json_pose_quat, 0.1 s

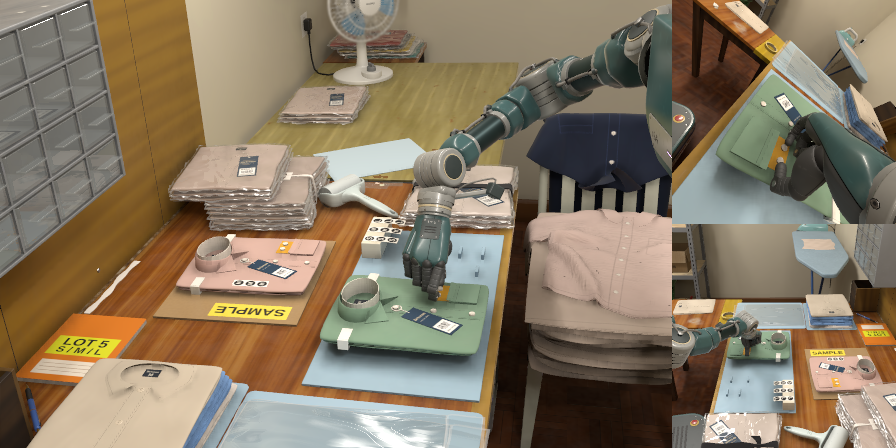R 430 -112 42, 2 0 -100, 22 97 1, 16, tips 17 25 106, 17 67 108, 7 44 68, -10 42 60, -21 40 55. Base. Camera 464 1166 796, 9 -90 -43, -100 -7 -7
{"arm": {"position": [0.430, -0.112, 0.042], "rotation": [0.008, 0.112, 0.994, 0.003], "gripper": 0.016, "thumb": [0.017, 0.025, 0.106], "index": [0.017, 0.067, 0.108], "middle": [0.007, 0.044, 0.068], "ring": [-0.010, 0.042, 0.060], "little": [-0.021, 0.040, 0.055]}, "base": [0.000, 0.000, 0.000]}

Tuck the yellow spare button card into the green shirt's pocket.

{"arm": {"position": [0.429, -0.112, 0.041], "gripper": 0.017, "thumb": [0.017, 0.023, 0.107], "index": [0.017, 0.068, 0.108]}}
